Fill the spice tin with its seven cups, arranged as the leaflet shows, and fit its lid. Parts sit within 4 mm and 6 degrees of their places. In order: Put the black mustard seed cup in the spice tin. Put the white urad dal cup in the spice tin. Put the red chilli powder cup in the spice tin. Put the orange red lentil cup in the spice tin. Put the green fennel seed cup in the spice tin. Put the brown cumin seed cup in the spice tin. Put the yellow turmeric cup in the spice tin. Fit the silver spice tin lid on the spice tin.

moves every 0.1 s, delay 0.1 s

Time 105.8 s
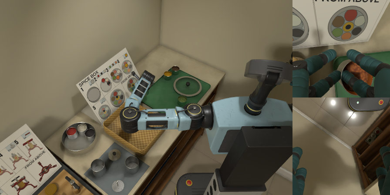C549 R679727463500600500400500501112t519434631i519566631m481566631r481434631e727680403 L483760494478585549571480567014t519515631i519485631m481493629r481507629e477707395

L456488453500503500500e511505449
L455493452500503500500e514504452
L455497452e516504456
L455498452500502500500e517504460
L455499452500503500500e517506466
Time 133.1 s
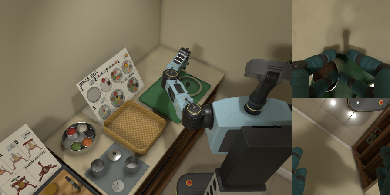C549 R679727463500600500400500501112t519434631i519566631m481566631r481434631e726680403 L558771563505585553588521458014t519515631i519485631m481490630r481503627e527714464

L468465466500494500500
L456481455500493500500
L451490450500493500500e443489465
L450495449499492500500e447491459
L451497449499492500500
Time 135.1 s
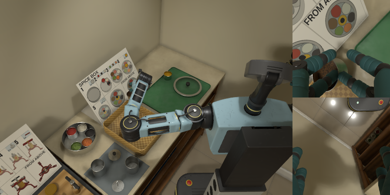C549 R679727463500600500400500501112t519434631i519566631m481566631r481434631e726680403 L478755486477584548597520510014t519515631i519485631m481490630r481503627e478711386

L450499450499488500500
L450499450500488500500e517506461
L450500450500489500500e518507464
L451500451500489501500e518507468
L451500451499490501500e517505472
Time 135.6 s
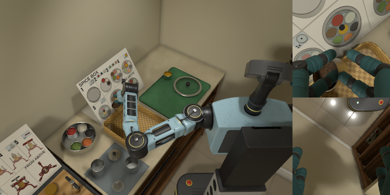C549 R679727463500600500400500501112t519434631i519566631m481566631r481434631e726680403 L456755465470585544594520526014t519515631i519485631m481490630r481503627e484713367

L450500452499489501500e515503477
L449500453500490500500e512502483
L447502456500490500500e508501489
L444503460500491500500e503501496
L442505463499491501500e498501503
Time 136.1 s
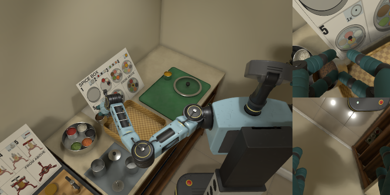C549 R679727463500600500400500501112t519434631i519566631m481566631r481434631e726680403 L434756445464585539590520540014t519515631i519485631m481490630r481503627e491715357

L440508466499491501500e494502509
L440510468499492501500e491503514
L440511469500492501500e488502518
L441511470500493501500e486500522
L444510471500493502500e486500524
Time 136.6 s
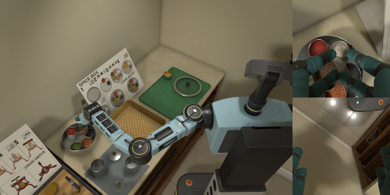C549 R679727463500600500400500501112t519434631i519566631m481566631r481434631e726680403 L408760431460585534585519550014t519515631i519485631m481490630r481503627e488716361

L454507476e487501524
L467505483499496502500
L482502491
L492499496
hold
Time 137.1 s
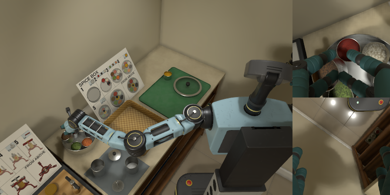C549 R679727463500600500400500501112t519434631i519566631m481566631r481434631e726680403 L391764423458585531581520555014t519515631i519485631m481490630r481503626e483716371

hold
hold
hold
hold
L503505500
L504511501
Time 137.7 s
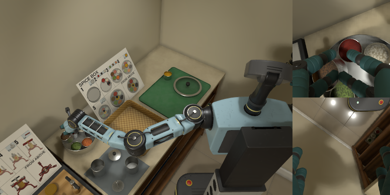C549 R679727463500600500400500501112t519434631i519566631m481566631r481434631e726680403 L391763423457585531581521555014t519515631i519485631m481490630r481503626e483716371

L504520501
L502525500
L501528499
L500526499
L500520499
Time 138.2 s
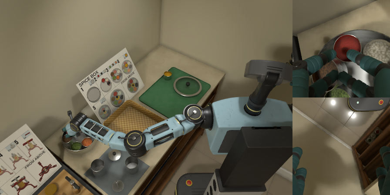C549 R679727463500600500400500501112t519434631i519566631m481566631r481434631e726680403 L391772423457585531581521555014t519515631i519485631m481490630r481503626e483718371

L500514499e500508504
L501507499
hold
hold
hold
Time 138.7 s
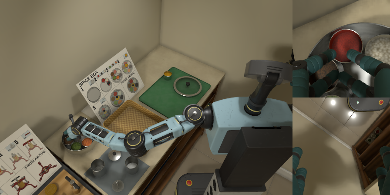C549 R679727463500600500400500501112t519434631i519566631m481566631r481434631e726680403 L391778423457585531581521555014t519515631i519485631m481490630r481503626e483720373

Lm500496500r500509503
Lm500494500r500512504
Lm500493500r500513505
Lr500511503
L501499499m500500501r500503501
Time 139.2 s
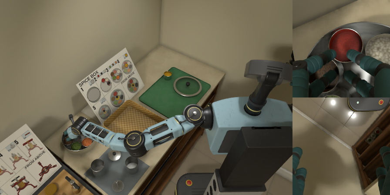C549 R679727463500600500400500501112t519434631i519566631m481566631r481434631e726680403 L391778423457585531581521555014t519515631i519485631m481484630r481514631e483720373

Lm500502500r500499500
Lm500503500
Lm500502500
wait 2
L501491500t500512500i500488500m500486500r500513500
L502480500t500524500i500476500m500470499r500525500
L508466503501500500500t500524500i500475500m500472499r500526500
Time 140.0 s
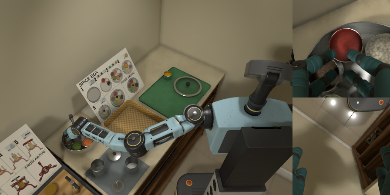C549 R679727463500600500400500501112t519434631i519566631m481566631r481434631e726680403 L391778423457585531581521555019t519518631i519483631m481483631r481516631e483720372

L518457507m500483500
L535462514501500499500m500494500e510491476
L549472521e514495473
L558483527501500498500e514497475
L560489531e512496480
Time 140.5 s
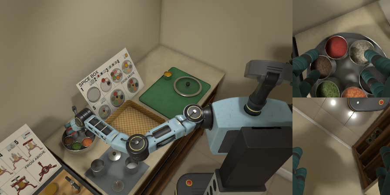C549 R679727463500600500400500501112t519434631i519566631m481566631r481434631e726680403 L401764427457585531581520555067t519542631i519459631m481458631r481542631e486716364

L559493535502500497500e507497489
L557495538e503497495
L555497542502501497500e498499503
L553499544e494497508
L552500547502501497500e490498515
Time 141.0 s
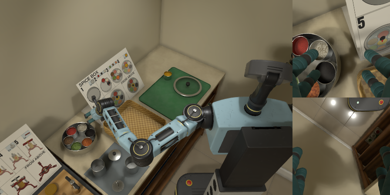C549 R679727463500600500400500501112t519434631i519566631m481566631r481434631e726680403 L425760442459585533581518556067t519542631i519458631m481458631r481542631e489715359

L550501548e487498521
L549501549502500497500e485499526
L548500549502500497500e484497530
L548500549e483496536
L547499549502501497500
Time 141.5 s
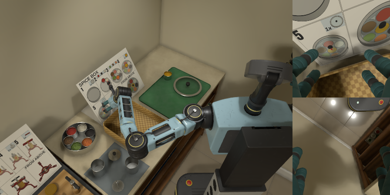C549 R679727463500600500400500501112t519434631i519566631m481566631r481434631e726680403 L447761462461586535582514556067t519542631i519458631m481458631r481542631e484714368

L547500549
L547500549502501498500
L547501549502500498500
L547501549502500498500
L547502548502500497500
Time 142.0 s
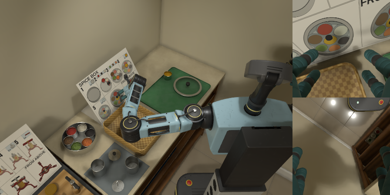C549 R679727463500600500400500501112t519434631i519566631m481566631r481434631e726680403 L467761484464586536582511556067t519542631i519458631m481458631r481542631e478711388

L547502548
L547503548502501498500
L547503548502501498500
Re500499500 L547503548502501498500e515491559
L547502548502500498500
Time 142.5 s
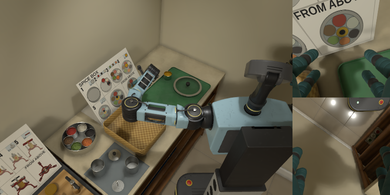C549 R679727463500600500400500501112t519434631i519566631m481566631r481434631e726680403 L487763505467586538582507556067t519542631i519458631m481458631r481542631e478707413

L547502549502500498500
L546502548502500498500
L547503548502501498500
L546502548502501498500
L546502549
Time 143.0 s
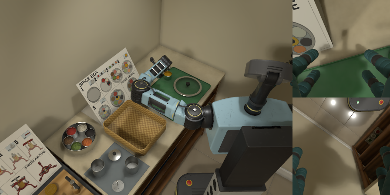C549 R679727463500600500400500501112t519434631i519566631m481566631r481434631e726680403 L507764526469587539582504557067t519542631i519458631m481458631r481542631e489705437

L546503549502500499500
L545504548502500499500
L543506544503501499500
L533509534
L521512522
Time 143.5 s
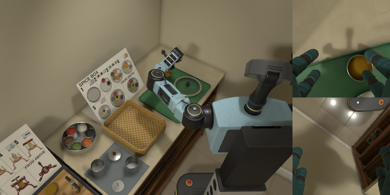C549 R679727463500600500400500501112t519434631i519566631m481566631r481434631e726680403 L527766547471587540582501557067t519542631i519458631m481458631r481542631e510707457

L509510510
L501505503501500500500
hold
hold
hold
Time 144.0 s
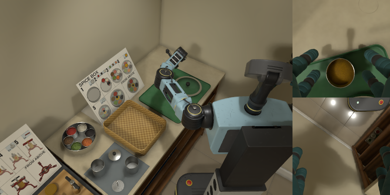C549 R679727463500600500400500501112t519434631i519566631m481566631r481434631e726680403 L533770553472587541583500556067t519542631i519458631m481458631r481542631e518709461

hold
hold
hold
L498500498
hold
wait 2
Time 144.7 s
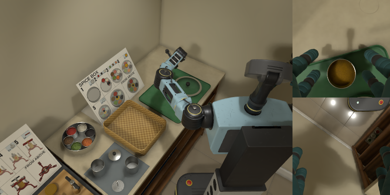C549 R679727463500600500400500501112t519434631i519566631m481566631r481434631e726680403 L532770553472586541583500556067t519542631i519458631m481458631r481542631e517709461

L500507499
L500515499
L500521499
L500519499
L500512499
L500506498
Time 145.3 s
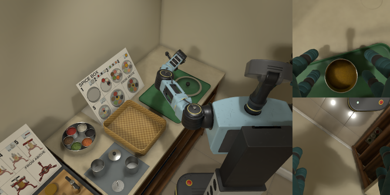C549 R679727463500600500400500501112t519434631i519566631m481566631r481434631e726680403 L533776553471586541583500556067t519542631i519458631m481458631r481542631e518712461

hold
hold
hold
Lm500508500r500492500
Lm500512500r500488500
Lm500512500r500488500
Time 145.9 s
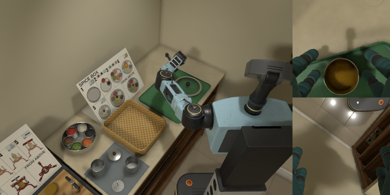C549 R679727463500600500400500501112t519434631i519566631m481566631r481434631e726680403 L533777553471586541583500556067t519542631i519458631m481459631r481541631e519713461

Lm500511500r500489500
Lm500511499r500488499
Lm500511499
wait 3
L500491499
L499480499
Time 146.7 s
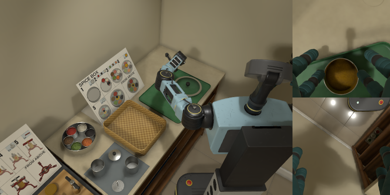C549 R679727463500600500400500501112t519434631i519566631m481566631r481434631e726680403 L533777553472586541583500556067t519542631i519458631m481465632r481534632e519713461

L498462498
Re499499502 L494451493500499500500e489475495
L484453481500498500500
L471464468500497500500
L460479456
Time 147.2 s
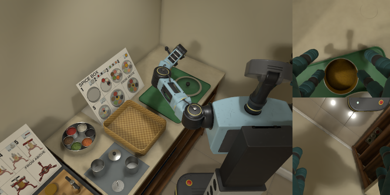C549 R680727463500600500400500501112t519434631i519566631m481566631r481434631e727680403 L530762550471586542582500557067t519542631i519458631m481465632r481534632e514706459

L455489451499497499500
L453494449499497499500
L453496449499496499500
L454496449499496500500
L454497449499496500500
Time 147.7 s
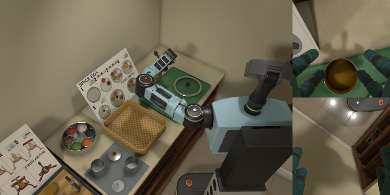C549 R679727463500600500400500501112t519434631i519566631m481566631r481434631e727680403 L511757530470586541580499560067t519542631i519458631m481465632r481534632e493703442

L454496449499496500500
L453497449499496500500
L453497449499496500500
L453497449499495500500
L454496449499495500500
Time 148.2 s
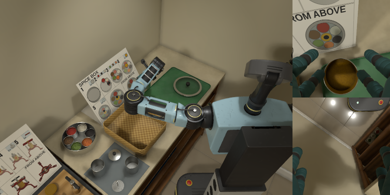C549 R679727463500600500400500501112t519434631i519566631m481566631r481434631e727680403 L491756509468586539577499564067t519542631i519458631m481465632r481534632e480705419

L454496449499495500500
L454497449499496500500
L453497449499496500500e502513445
L453498448499495500500e505513446
L454499449499495500500e509515449
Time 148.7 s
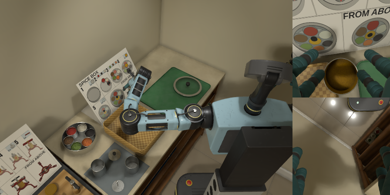C549 R679727463500600500400500501112t519434631i519566631m481566631r481434631e726680403 L471754487466586537573499569067t519542631i519458631m481465632r481534632e477709394

L455499449500495500500
L455499450500496500500
L455500449499496501500
L455500449499496501500
L455500449499496501500e516509468
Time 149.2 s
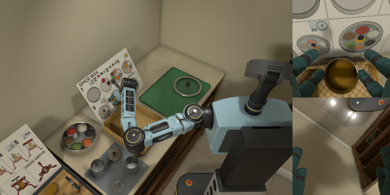C549 R679727463500600500400500501112t519434631i519566631m481566631r481434631e727680403 L451754466464587534568499573067t519542631i519458631m481465632r481534632e482715373

L455500450500496500500
L454500450500496500500
L453501451500496500500
L451501454500496501500e508502488
L448503458500496501500e503503496
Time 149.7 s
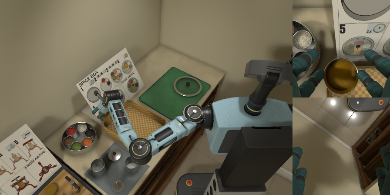C549 R679727463500600500400500501112t519434631i519566631m481566631r481434631e726680403 L431755445462587533564499577067t519542631i519458631m481465632r481534632e488717362

L446506462500496501500e498504504
L445511465499496500500e494502510
L446514467e491502515
L448515470500497501500
L458513476
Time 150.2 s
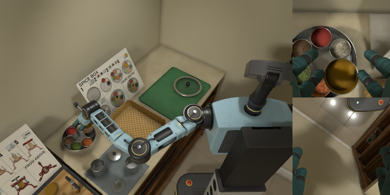C549 R679727463500600500400500501112t519434631i519566631m481566631r481434631e726680403 L407759429462587531561499579067t519542631i519458631m481465632r481534632e487718363

L470509482
L483504490
hold
hold
hold
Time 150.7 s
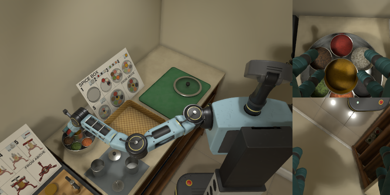C549 R679727463500600500400500501112t519434631i519566631m481566631r481434631e726680403 L396763424460587530559499580067t519542631i519458631m481465632r481534632e484718368

hold
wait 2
L502499500
L503499501
hold
hold
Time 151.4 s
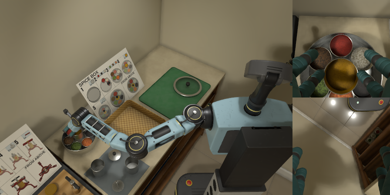C549 R679727463500600500400500501112t519434631i519566631m481566631r481434631e726680403 L397763424460587530559499580067t519542631i519458631m481465632r481534632e485718368

hold
L501504499
L501510499
L501517499
L501520499
L502521499e501508501
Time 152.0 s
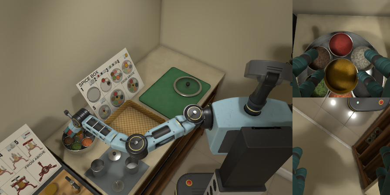C549 R679727463500600500400500501112t519434631i519566631m481566631r481434631e726680403 L397766424460587530559499581067t519542631i519458631m481465632r481534632e485719368

L502520499
L502516499
L501511499
L501506499
hold
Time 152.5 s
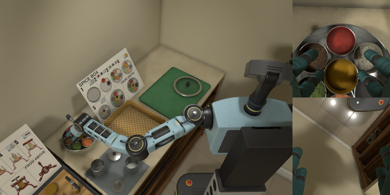C549 R679727463500600500400500501112t519434631i519566631m481566631r481434631e726680403 L397774424460587530559499581067t519542631i519458631m481465632r481534632e485721369

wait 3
L500499500
hold
hold
Lm500497500r500505500
Lm500496500r500508500
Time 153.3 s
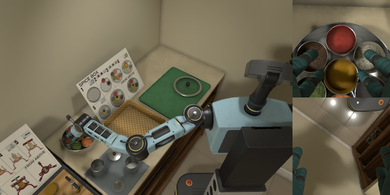C549 R679727463500600500400500501112t519434631i519566631m481566631r481434631e726680403 L397775424460587530559499581067t519542631i519458631m481465632r481534632e485721369

Lm500495500r500510500
Lr500508499
Lr500504499
Lm500501500r500498500
Lm500503500r500494500
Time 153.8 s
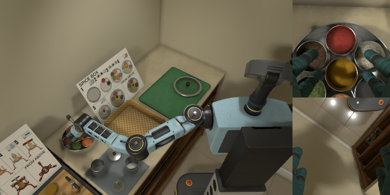C549 R679727463500600500400500501112t519434631i519566631m481566631r481434631e726680403 L397775424460587530559499580067t519542631i519458631m481461632r481544631e485721369

Lm500505500
Lr500496500
Lm500501500
Lm500499500
Lm500498500r500499500
hold
L501497499
L501490500
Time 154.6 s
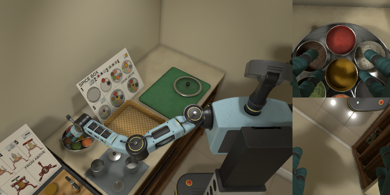C549 R679727463500600500400500501112t519434631i519566631m481566631r481434631e726680403 L397775424460587530559499580067t519542631i519458631m481464632r481538631e485721369

L504481501
L516472508500501500500
L530469515500502500500e508496484
L545474524500504500500e511497480
L554483529500505500500e511501482
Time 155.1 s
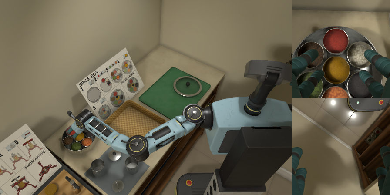C549 R679727463500600500400500501112t519434631i519566631m481566631r481434631e726680403 L401767426460587530560500580067t519542631i519458631m481464632r481537631e486719366

L559491533500506500500e510499484
L560495535500506499500e507499489
L560498536500506499500e504500494
L560499537500507499500e501500499
L560499537500507499500e499499501
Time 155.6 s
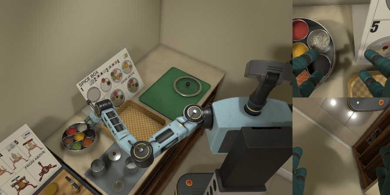C549 R679727463500600500400500501112t519434631i519566631m481566631r481434631e726680403 L425762440462586533566501575067t519542631i519458631m481464632r481537631e490719359

L560499538500508498500e495498507
L559500537500508498500e493498509
L559500538501508499500e491498513
L559500537500508499500e489498516
L559499538501508499500e486495523
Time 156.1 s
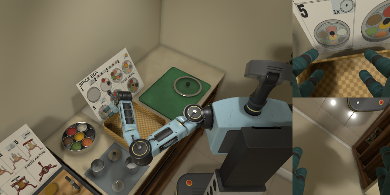C549 R679727463500600500400500501112t519434631i519566631m481566631r481434631e726680403 L450762456466587536573501568067t519542631i519458631m481464632r481537631e488718362

L559499537500508499500e484494527
L559499537500508499500e483493532
L559499537500509499500e484495538
L559499536500509499500
L558500536501509500500
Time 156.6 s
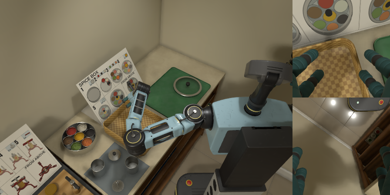C549 R679727463500600500400500501112t519434631i519566631m481566631r481434631e726680403 L475762472470587540581500559067t519542631i519458631m481464632r481537631e482716374

L558500536500509500500
L558501536500508500500
L559501536500508499500
L559502536501508499500
L558502536501508499500
